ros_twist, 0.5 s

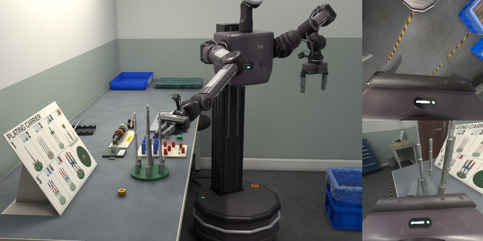R 623 -731 166, 54 -82 -21, -83 -55 0, 18. L 506 77 231, 0 0 -100, 0 100 0, 110. Base. Camera 2021 -1296 659, -87 40 -28, 42 91 -1

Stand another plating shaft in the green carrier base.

right_twist: {linear: {x: -0.067, y: 0.037, z: 0.008}, angular: {x: 0.04, y: -0.07, z: -0.07}}
right_gripper: {position: 0.018}
left_twist: {linear: {x: 0.000, y: 0.000, z: 0.000}, angular: {x: 0.00, y: 0.00, z: 0.00}}
left_gripper: {position: 0.110}
cmd_vel: {linear: {x: 0.000, y: 0.000}, angular: {z: 0.000}}
